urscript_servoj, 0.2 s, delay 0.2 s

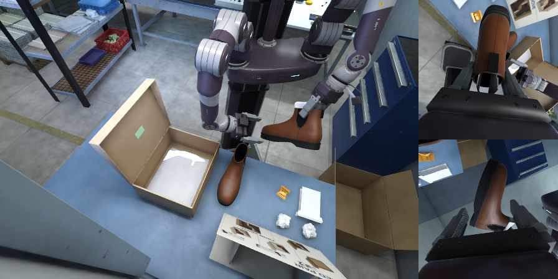R joints 31 57 26 106 -112 -68 5, 330 -125 1056, 10 95 -31, -96 18 24, 94. L joints -13 17 8 132 -117 -22 -35, 365 40 1167, 12 -37 -92, 16 -91 39, 61. Torso joints 905. Base. Camera 834 -450 1727, -58 13 -80, 17 99 4
servoj([0.5358, 0.9970, 0.4526, 1.8511, -1.9492, -1.1909, 0.0926]) # right
rq_move(1) # right
servoj([-0.2340, 0.2969, 0.1429, 2.3020, -2.0382, -0.3803, -0.6138]) # left
rq_move(91) # left
set_torso([0.905])
set_base([0.000, 0.000, 0.0000])

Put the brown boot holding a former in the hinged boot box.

servoj([0.5415, 1.0834, 0.4728, 1.8723, -1.8875, -1.2581, 0.3237]) # right
servoj([-0.2361, 0.2797, 0.1494, 2.3060, -2.0720, -0.3914, -0.6907]) # left
rq_move(118) # left
set_base([0.000, 0.000, -0.0001])
